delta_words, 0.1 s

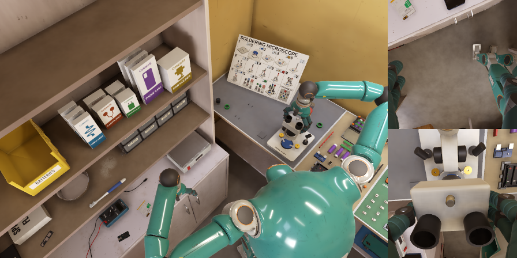R 384 1130 741, -2 100 -3, 69 -1 -73, 85, tips 0 -53 146, 12 50 147, -12 50 147. L -168 1146 387, 0 100 0, 94 0 33, 126, tips 0 75 145, 12 -74 147, -12 -74 147. Base. Camera 1350, -8 84 54, 100 9 0

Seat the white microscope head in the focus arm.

R down 3 close 15t500536495i500471496m500471497 L right 0 B500500500
